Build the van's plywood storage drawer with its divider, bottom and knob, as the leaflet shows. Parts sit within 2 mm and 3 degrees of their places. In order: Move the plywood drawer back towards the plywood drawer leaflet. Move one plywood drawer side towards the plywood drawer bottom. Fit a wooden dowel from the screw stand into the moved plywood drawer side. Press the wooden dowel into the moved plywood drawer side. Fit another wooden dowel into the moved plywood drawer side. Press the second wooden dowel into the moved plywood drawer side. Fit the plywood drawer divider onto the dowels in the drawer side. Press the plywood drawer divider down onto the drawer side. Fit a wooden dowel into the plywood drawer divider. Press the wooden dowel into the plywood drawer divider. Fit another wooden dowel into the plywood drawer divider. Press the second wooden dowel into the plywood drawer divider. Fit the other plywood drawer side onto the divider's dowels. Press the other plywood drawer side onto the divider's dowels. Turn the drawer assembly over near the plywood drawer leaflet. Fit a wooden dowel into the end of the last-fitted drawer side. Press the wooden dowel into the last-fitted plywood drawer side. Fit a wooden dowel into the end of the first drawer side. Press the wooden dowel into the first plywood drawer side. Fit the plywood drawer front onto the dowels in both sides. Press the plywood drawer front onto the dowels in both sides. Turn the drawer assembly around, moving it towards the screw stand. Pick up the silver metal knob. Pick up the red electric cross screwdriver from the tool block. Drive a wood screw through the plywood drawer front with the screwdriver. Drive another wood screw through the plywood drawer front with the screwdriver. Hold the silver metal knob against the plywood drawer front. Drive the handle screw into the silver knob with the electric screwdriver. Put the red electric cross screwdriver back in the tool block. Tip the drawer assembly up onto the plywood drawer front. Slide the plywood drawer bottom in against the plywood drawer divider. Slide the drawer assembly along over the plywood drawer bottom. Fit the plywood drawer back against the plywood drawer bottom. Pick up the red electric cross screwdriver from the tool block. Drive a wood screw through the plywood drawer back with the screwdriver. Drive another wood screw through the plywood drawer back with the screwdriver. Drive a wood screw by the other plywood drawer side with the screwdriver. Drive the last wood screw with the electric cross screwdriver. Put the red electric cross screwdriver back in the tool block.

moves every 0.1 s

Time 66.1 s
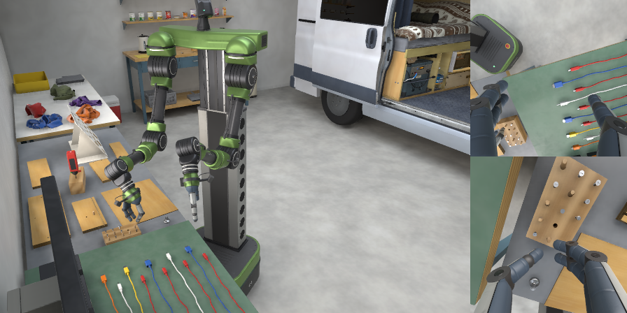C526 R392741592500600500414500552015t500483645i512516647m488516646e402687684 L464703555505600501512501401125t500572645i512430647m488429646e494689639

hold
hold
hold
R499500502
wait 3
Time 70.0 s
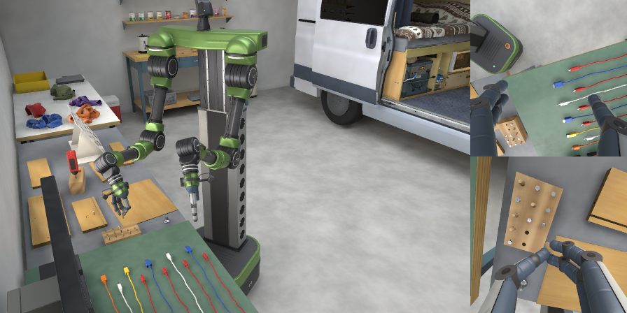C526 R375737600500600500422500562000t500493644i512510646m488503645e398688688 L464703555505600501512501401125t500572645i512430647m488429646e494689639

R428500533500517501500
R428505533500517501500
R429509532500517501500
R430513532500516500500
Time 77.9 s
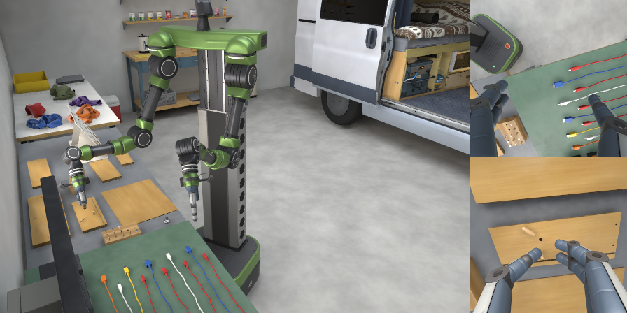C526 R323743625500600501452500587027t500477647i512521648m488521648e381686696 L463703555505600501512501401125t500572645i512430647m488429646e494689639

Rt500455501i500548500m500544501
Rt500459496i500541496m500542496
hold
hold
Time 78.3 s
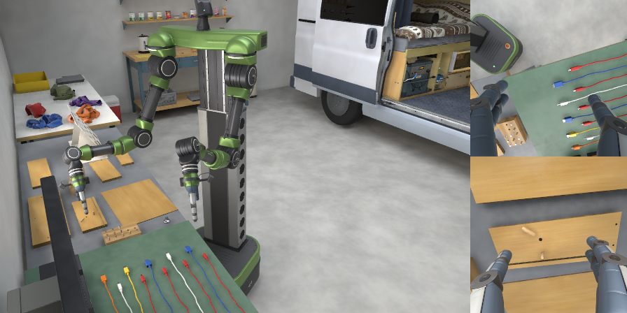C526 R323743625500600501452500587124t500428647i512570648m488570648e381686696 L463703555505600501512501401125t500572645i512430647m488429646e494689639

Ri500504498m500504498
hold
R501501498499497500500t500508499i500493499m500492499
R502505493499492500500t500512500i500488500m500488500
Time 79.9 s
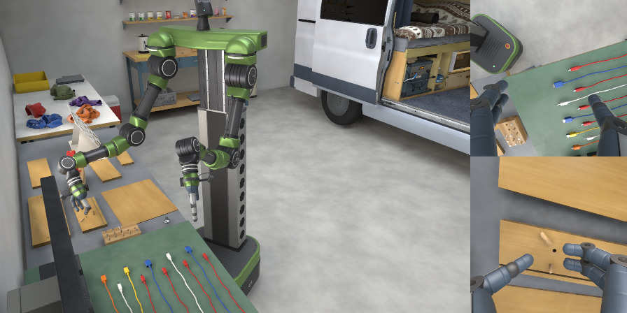C526 R324749617500600499425500567037t500472630i512526631m488526631e374680687 L463703555505600501512501401125t500572645i512430647m488429646e494689639

Rt500509499i500492499m500496499
Rt500508496i500494497m500494497
R501499500t500503500i500496500m500496500
Rt500506498i500496499m500495499
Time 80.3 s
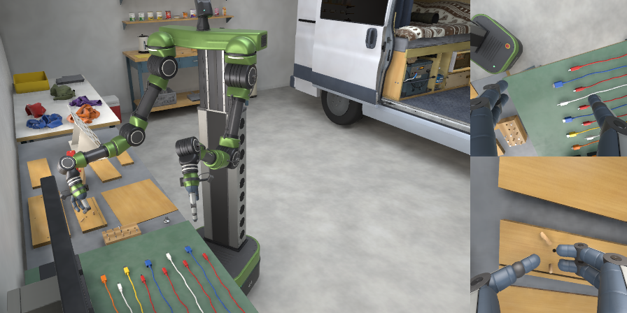C526 R324749617500600499425500567021t500480628i512518630m488519630e374680687 L463703555505600501512501401125t500572645i512430647m488429646e494689639

R500502500t500515491i500488495m500488495
R500510500501500500500t500500501i500500501m500500501
R500516500t500497504i500502502m500501502
R500517500t500493506m500504503
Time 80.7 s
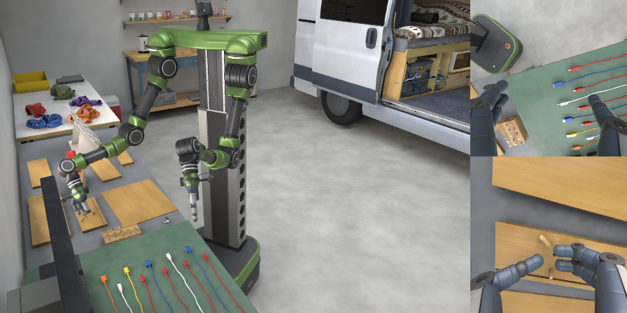C526 R324752616500600500425500567013t500485627i512515629m488515629e373679686 L463703555505600501512501401125t500572645i512430647m488429646e494689639

R500513500
R500510501
R501509501
R501509501
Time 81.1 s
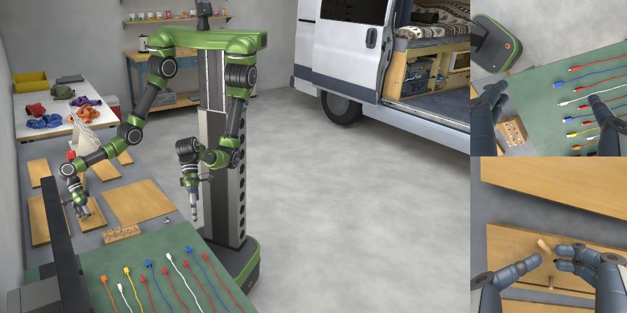C526 R324757616500600500425500567017t500482629i512517630m488516630e372677685 L463703555505600501512501401125t500572645i512430647m488429646e494689639

R501508501
hold
hold
hold
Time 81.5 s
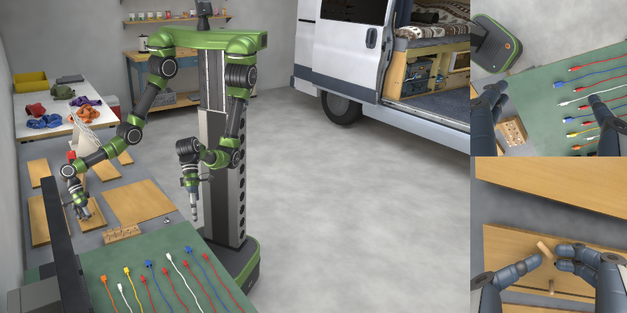C526 R324759616500600500425500567017t500483629i512517630m488517630e371677684 L463703555505600501512501401125t500572645i512430647m488429646e494689639

Rt500499501
Rt500501501i500498500m500498500
Rt500504501i500495500m500495500
hold
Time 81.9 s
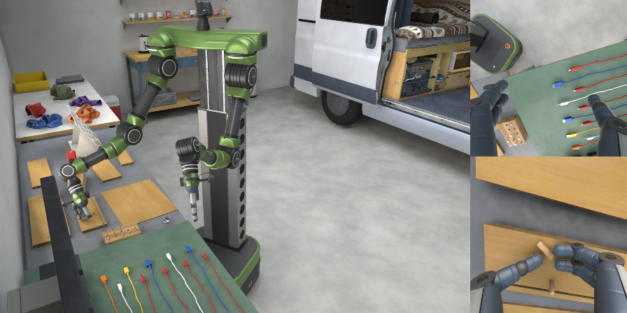C526 R324759616500600500425500567012t500485629i512514630m488514630e371677684 L463703555505600501512501401125t500572645i512430647m488429646e494689639

Rt500504500i500495500m500495500
Rt500504500i500495500m500495500
Rt500504500i500495500m500495500
Rt500504501i500495500m500495500
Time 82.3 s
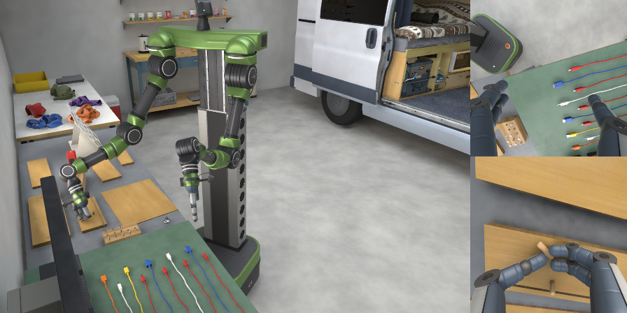C526 R324759616500600500425500567001t500490629i512508631m488508630e371677684 L463703555505600501512501401125t500572645i512430647m488429646e494689639

Rt500504501i500495500m500495500
Rt500499501i500499500m500501500
Rt500500499i500499498m500500499
Rt500501498i500498498m500500499
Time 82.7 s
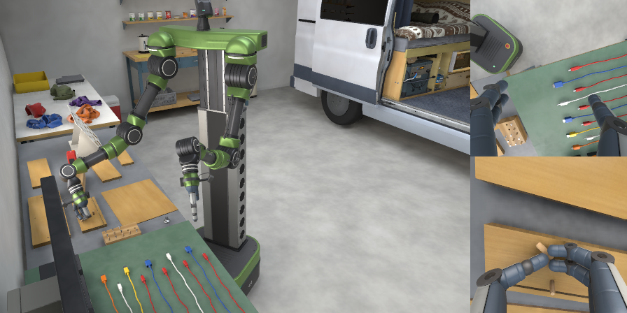C526 R324759616500600500425500567000t500491628i512507631m488507630e371677684 L463703555505600501512501401125t500572645i512430647m488429646e494689639

hold
Rt500502500i500497499m500498500
R501496501t500502500
R501492501
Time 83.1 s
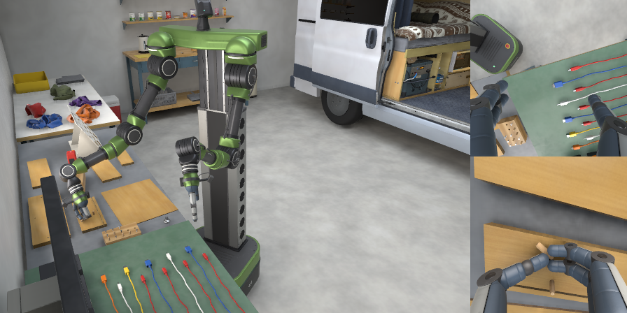C526 R324759616500600500425500567000t500492628i512507631m488505630e372677684 L463703555505600501512501401125t500572645i512430647m488429646e494689639

R501488500
R501486500i500496498
R501484501
R501481501
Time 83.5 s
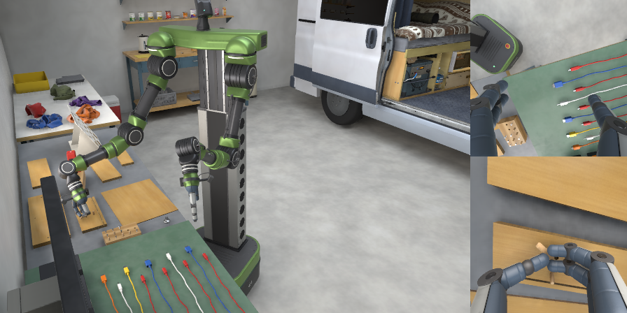C526 R324754616500600500425500567000t500492628i512507631m488505630e373678685 L463703555505600501512501401125t500572645i512430647m488429646e494689639

R501483501m500499500
hold
hold
hold
hold
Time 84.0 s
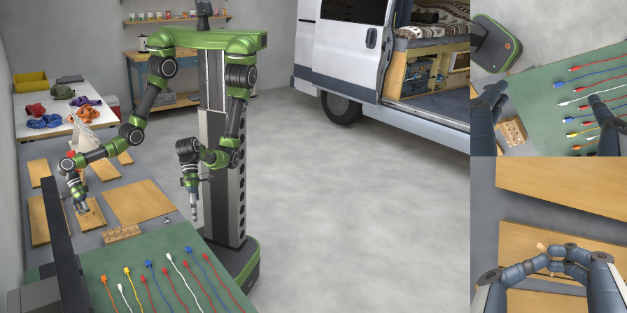C526 R324751616500600500425500567000t500492628i512507631m488504630e373679686 L463703555505600501512501401125t500572645i512430647m488429646e494689639

R501485501 Lt500493500i500507500m500507500
R501472501 Lt500488500i500512500m500513500
R501465501 Lt500488500i500512500m500512500
R501469501 Lt500488500i500511500m500512500
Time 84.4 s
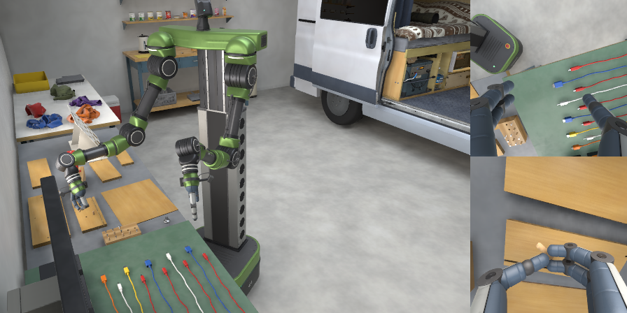C526 R324743616500600500425500567000t500492628i512507631m488504630e374680687 L463703555505600501512501401103t500561646i512441647m488441647e494689639

R501478501 Lt500488500i500512500m500512500
Lt500488500i500512500m500512500
Lt500488500i500512500m500512500
R500498500 Lt500488500i500512500m500512500
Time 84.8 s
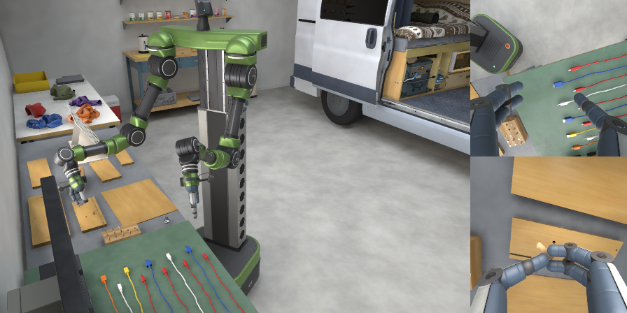C526 R324738616500600500425500567000t500492628i512507631m488504630e375680687 L463703555505600501512501401076t500547646i512454647m488454647e494689639

Lt500488500i500512500m500512500
Lt500488500i500512500m500512500
Ri500495497 Lt500488500i500512500m500512500
Lt500488500i500512500m500512500
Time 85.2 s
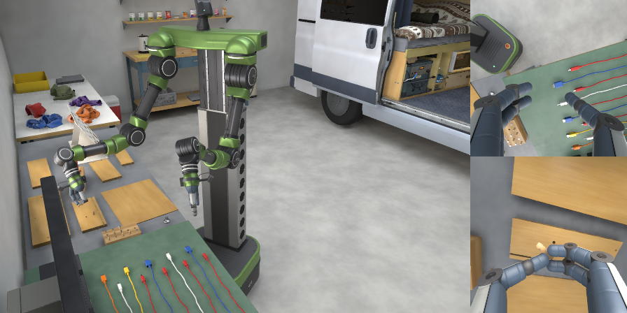C526 R324738616500600500425500567000t500492628i512507631m488504630e374680687 L463703555505600501512501401047t500532646i512468647m488468647e494689639

Lt500488500i500512500m500512500
Lt500488500i500512500m500512500
Lt500488497i500509498m500509498
Lt500497500i500503500m500503500
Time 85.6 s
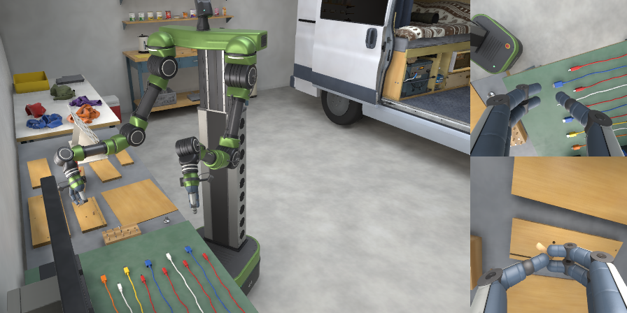C526 R324738616500600500425500567000t500492628i512507631m488504630e374680687 L463703555505600501512501401022t500520646i512480647m488480647e494689639

L500500501t500491497i500508498m500507498
Lt500479490i500517493m500517493
Lt500497499i500503499m500503499
R501499501 Lt500509503i500495502m500495502
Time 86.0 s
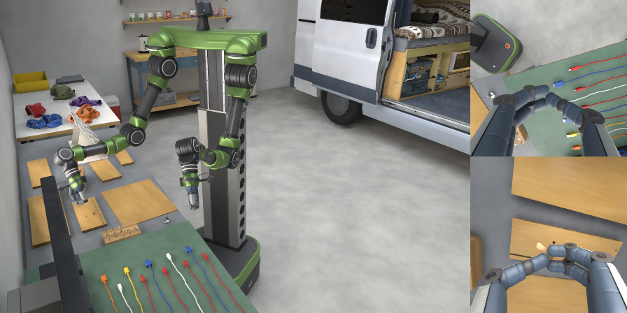C526 R324738616500600500425500567000t500492628i512507631m488504630e374680687 L463703555505600501512501401000t500504640i512492643m488492643e494689639

Lt500514506m500491504
hold
B497498500
B488494500
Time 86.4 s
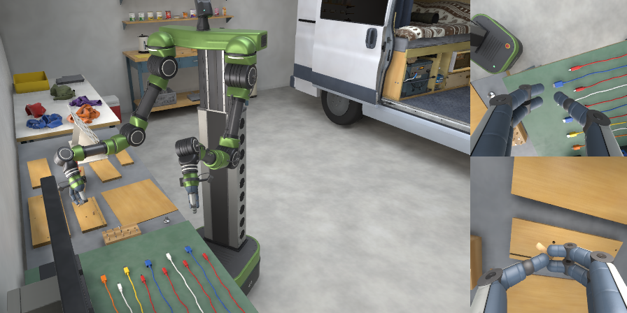C526 R324738617500600500425500567000t500492628i512507631m488504630e374680687 L463703556505600501512501401015t500517645i512485646m488484646e494689640

B476488500
B465482500
B456477499
B449473499
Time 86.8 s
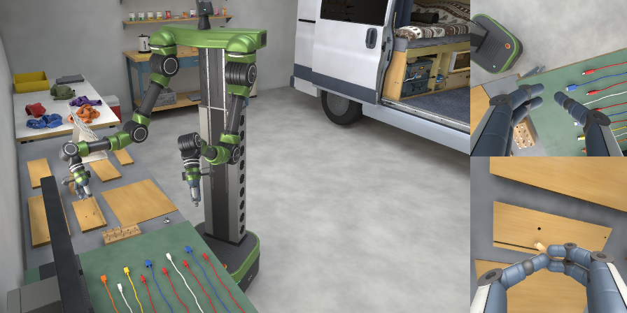C526 R325738629500600501425499567000t500492628i512507631m488504630e375680704 L464704568505600502512501401016t500517645i512484646m488484646e494689656

B446472500
B447472500
B451475499
B458478499
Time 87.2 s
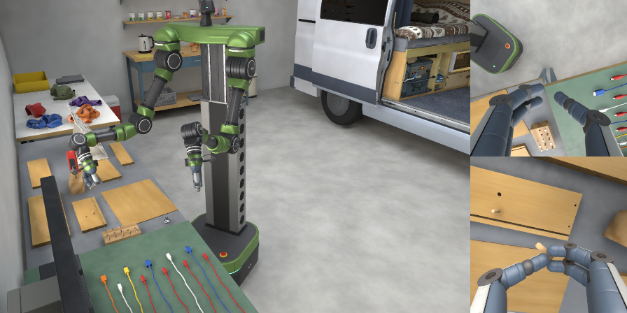C526 R324738660500600500426500567000t500492628i512507631m488504630e375680730 L463703599505600501512500401016t500517645i512484646m488484646e494689682

B467483500
B478488500
B490495500
hold
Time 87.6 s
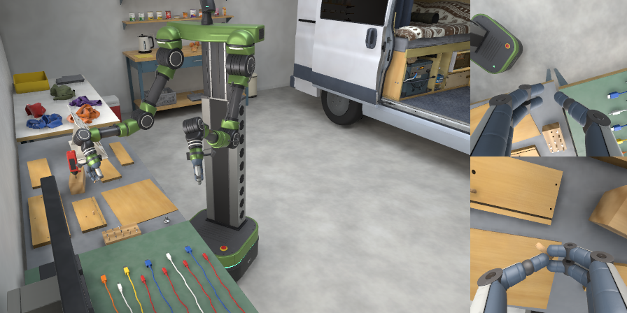C526 R324738672500600500426500567000t500492628i512507631m488504630e375679741 L463703611505600501512500401016t500517645i512484646m488484646e494689693

hold
hold
hold
hold
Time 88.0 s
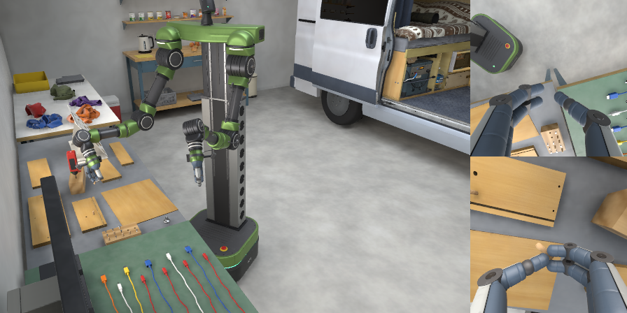C526 R325738670500600501426500567000t500492628i512507631m488504630e375680741 L463704609505600501512501401016t500517645i512484646m488484646e494689693

hold
hold
hold
hold
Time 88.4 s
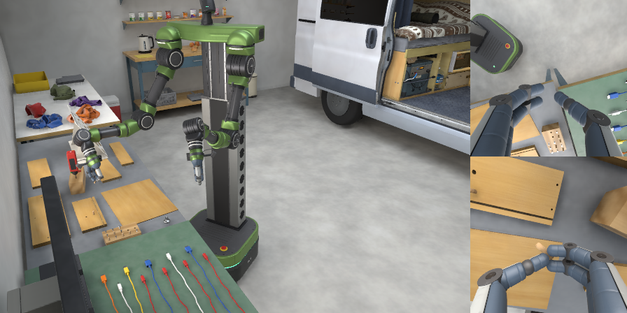C526 R324738671500600500426500567000t500492628i512507631m488504630e375680741 L463703610505600501512501401016t500517645i512484646m488484646e494689693

hold
hold
hold
R509496498495497501500 L492499506500497504500
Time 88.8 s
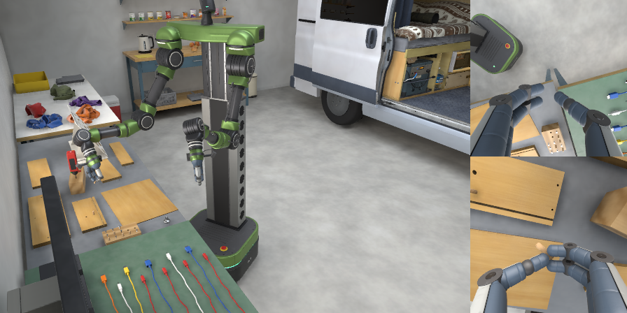C526 R325738671500600500426500567000t500492628i512507631m488504630e375680741 L463703610505600501512501401016t500517645i512484646m488484646e494689693

R518493494489493503500 L481500511500493508500
R531490489481489505500 L466500520500488514500
R539487486475486507500 L455500526500484519500
R545486484472484507500 L446500532500481523500
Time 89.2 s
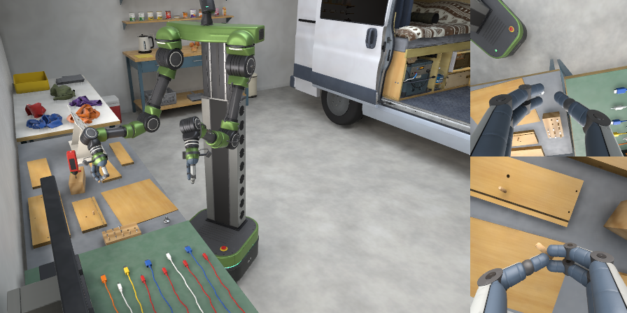C526 R333735667496598481418508557000t500492628i512507631m488504630e383686748 L453703615490600501524503403016t500517645i512484646m488484646e494690696

R546485484471482507500 L441500534500479525500
R546486483470482507500 L439501535500478525500
R545486483470482507500 L438501535500478525500
R545486482470483507500 L438501535500478526500
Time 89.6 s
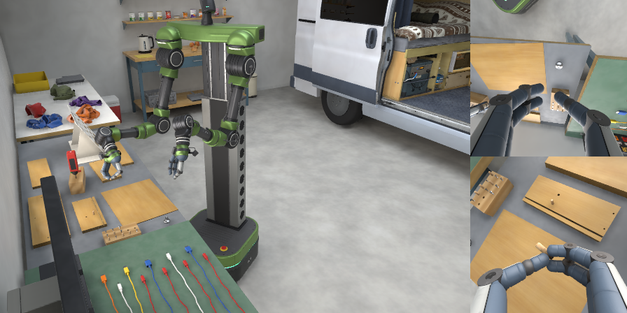C526 R349730660496585447407516534000t500492628i512507631m488504630e395692758 L431704627462592494546513412016t500517645i512484646m488484646e493692703

R545486482470483508500 L439501535500478526500
R545486482470483508500 L443501533500479524500
R545487482470482508500 L449501530500482522500
R545487482470482507500 L461501523500486517500
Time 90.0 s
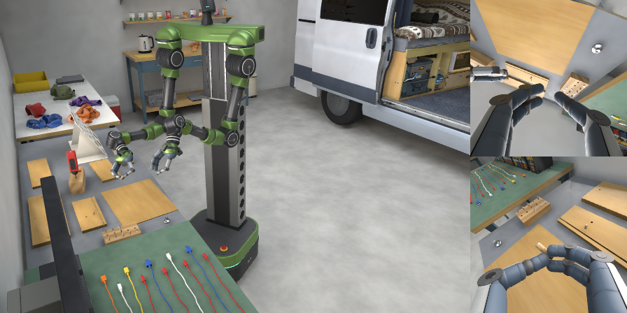C526 R363725653501563423402515511000t500492628i512507631m488504630e403694764 L411704637442580482560526424016t500517645i512484646m488484646e493693710

R545488482470482507500 L472501516500490513500
R544487481470482507500 L485500509
R544487481470482508500 L494499504
R543487481471483508500
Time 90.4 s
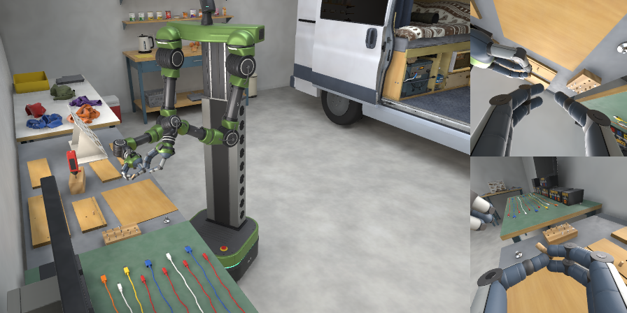C526 R381720645518529406402504482000t500492628i512507631m488504630e404695764 L402704642434571475564535431016t500517645i512484646m488484646e493693712

R540488482473484507500
R532490486478487505500
R523492490484491504500
R514495495491495502500
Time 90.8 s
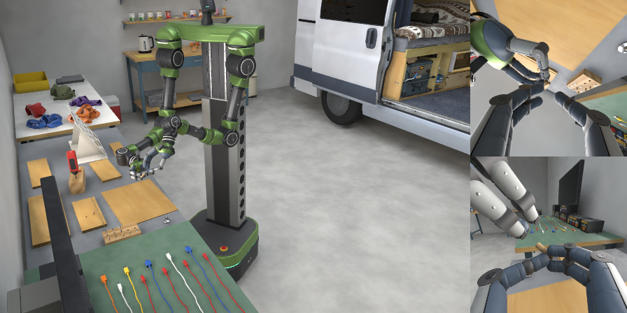C526 R393716640532504405406490467000t500492628i512507631m488504630e403694759 L401704642434571475563535431016t500517645i512484646m488484646e493693712

R507497498496497501500
hold
L501500501
hold
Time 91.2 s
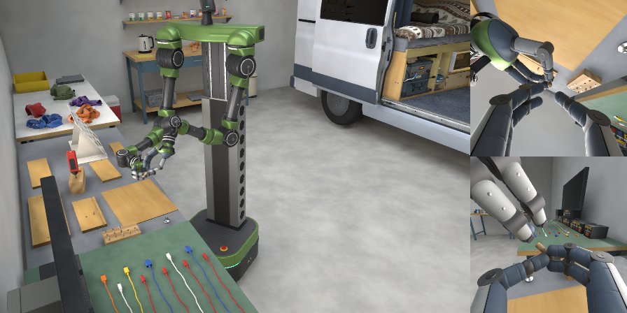C526 R395715639535501406407488465000t500492628i512507631m488504630e402693758 L402704642434571475563535431016t500517645i512484646m488484646e493693712

hold
hold
L498504500500499501500
L495509500
L494511499
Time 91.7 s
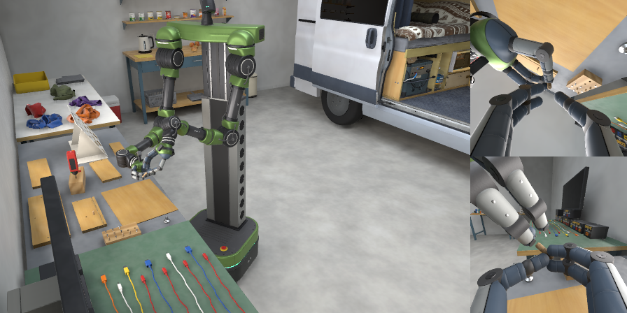C526 R395715639535501406407488465000t500492628i512507631m488504630e402693758 L401706642434571475564535432016t500517645i512484646m488484646e493693712

L494509499
L495506499
L496505499
L497503499
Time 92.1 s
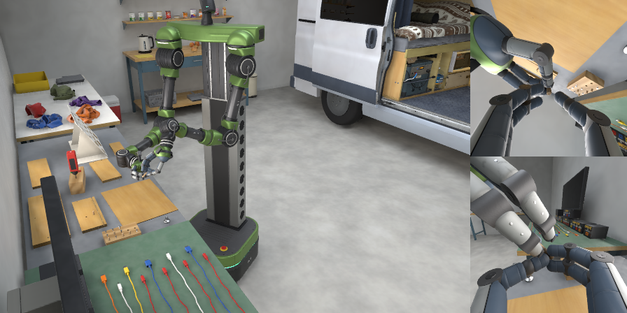C526 R395715639535501406407488465000t500492628i512507631m488504630e402693758 L399709641434570475564535432016t500517645i512484646m488484646e492693712

hold
hold
hold
Lt500496500i500503500m500503500
Lt500495500i500504500m500504500
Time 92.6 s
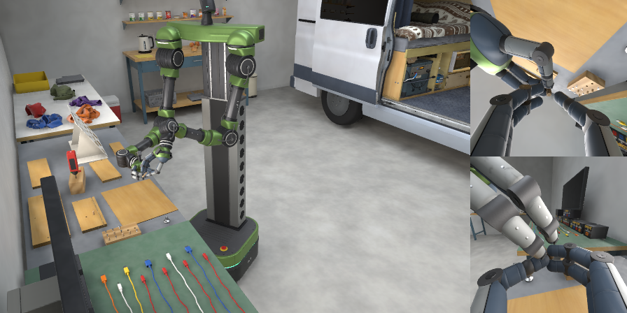C526 R395715639535501406407488465000t500492628i512507631m488504630e402693758 L398709641434570475564535432015t500517645i512485646m488484646e492693712

Lt500495500m500504500
Lt500495500i500504500m500504500
Lt500495500i500504500m500504500
Lt500495500i500504500m500504500
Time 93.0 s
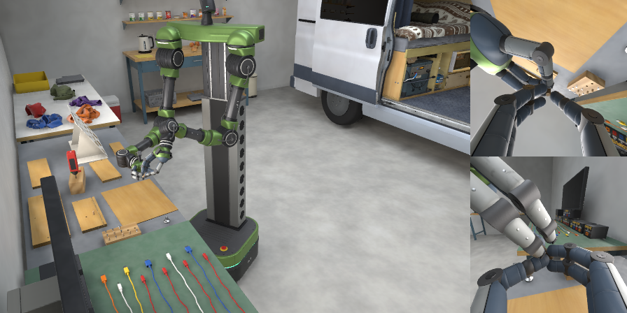C526 R395715639535501406407488465000t500492628i512507631m488504630e402693758 L398709641434570475564536432004t500510646i512489646m488489646e492693712

Lt500495500i500499500m500505500
Lt500501500i500499500m500505500
Lt500499499i500501499m500502500
Lt500496498i500505499m500501499
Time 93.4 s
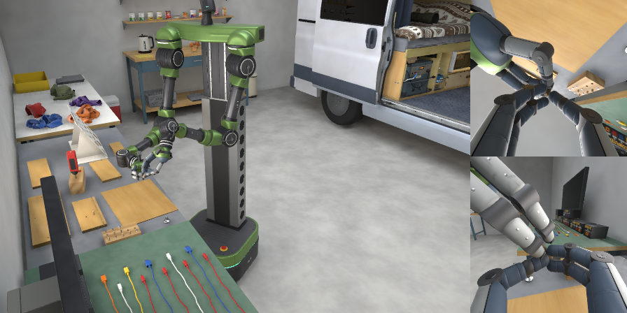C526 R395715639535501406407488465000t500492628i512507631m488504630e402693758 L398709641434570475564536432000t500508645i512489647m488494646e492693712

Lt500492497i500507498m500502498
Lt500491496i500508497m500504497
Lt500493497m500503498
Lt500498499i500504498m500501500
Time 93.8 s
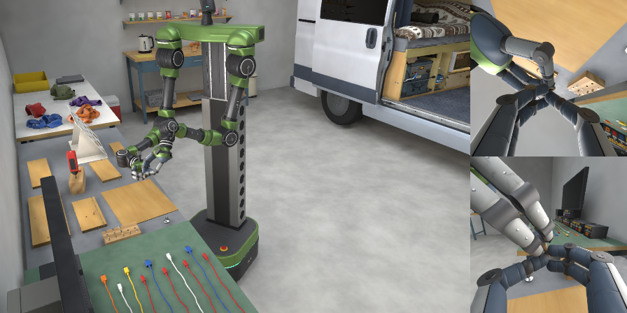C526 R395715639535501406407488465000t500491629i512507631m488504630e402693758 L398709641434570475564536432000t500503643i512492646m488495645e492693712

R501499501t500502499i500495496 Li500503499
hold
Rt500503499
hold
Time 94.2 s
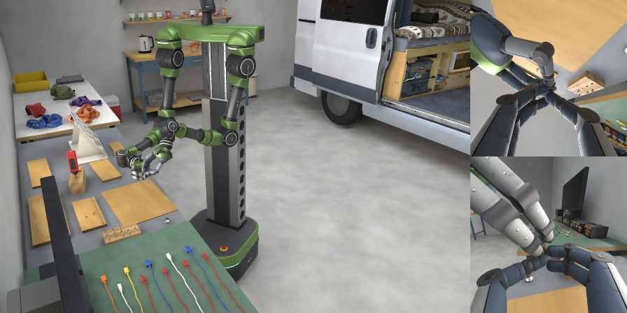C526 R395715639535501406407488465000t500490630i512506630m488504630e402693758 L398709641434570475564536432000t500503644i512492646m488494646e492693712

Rt500502499i500497499
Rt500501500i500499500
Rt500499500i500501500m500501500
Rt500497500i500502500m500503500
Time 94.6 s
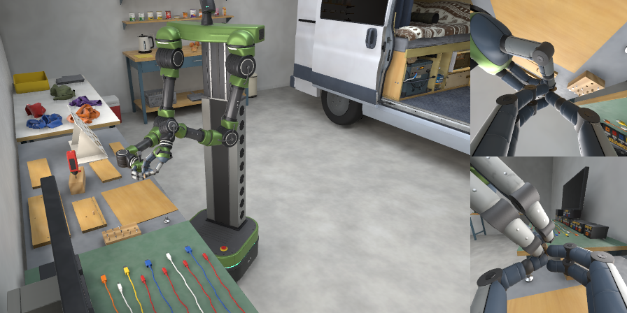C526 R395715639535501406407488465000t500490630i512507630m488504630e402693758 L398709641434570475564536432000t500503644i512492646m488494646e492693712

Rt500496499i500504500m500504500
Rt500495499i500505500m500505500
Rt500488499i500512500m500514500
Rt500484499i500513500m500515500
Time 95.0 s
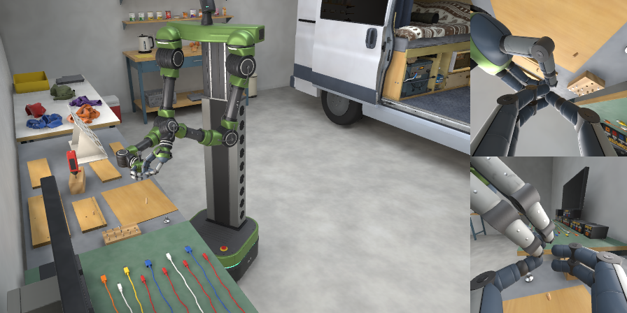C526 R395715639535501406407488465016t500481629i512515630m488513630e402693758 L398709641434570475564536432000t500503644i512493645m488494646e492693712

Rt500488500m500512501 Lt500498499m500502499
Rt500497500m500507501 Lt500497499i500503499m500503499
R500499502t500502500 L502498501t500496499
R498499509t500503500 L508492503t500495498i500504498m500504498
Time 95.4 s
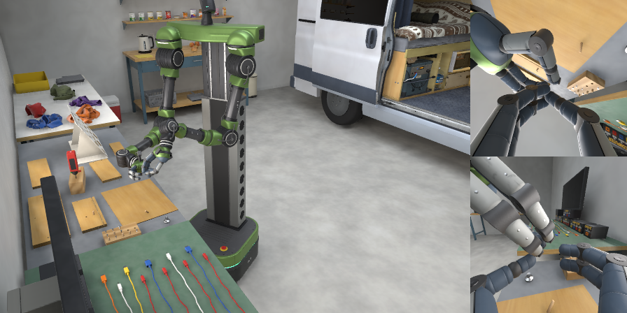C526 R395715639535501406407488465031t500475629i512522630m488523631e402693758 L398709641434570475564535432000t500503644i512494645m488495646e492693712

R495499516 L514485506t500498499i500502499m500502499
R493499522 L519480508t500501500i500500501m500500501
R493499524 L520479508m500500501
R493499523 L519480508
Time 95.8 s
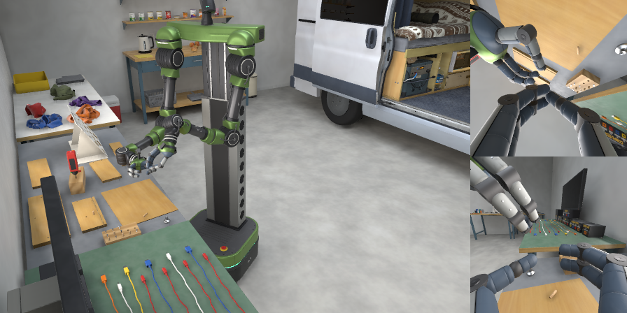C526 R392715646535501406407488465030t500476629i512523630m488523631e404694762 L404703643434570475564536432000t500504644i512493646m488494646e494694713

R494500520 L517482506t500499500i500501499m500501499
R496500513 L512488504i500501499
L507493502
R500499503
